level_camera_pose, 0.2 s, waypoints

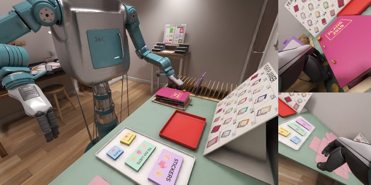R -259 264 305, 0 100 0, 73 0 -69, 33, tips 15 23 124, 21 71 125, 4 71 125. L 239 428 838, 0 100 0, -85 0 53, 6, tips 18 -32 107, 18 -61 109, 6 -45 62. Base. Camera 427, -1 44 90, 100 2 0
R435566326500600500573500431033t500500500i500500500m500500500 L560607459500600500415500553006t500500500i500500500m500500500 B500500500

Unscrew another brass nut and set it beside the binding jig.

L560607459500600500415500553008t500502500i500498499
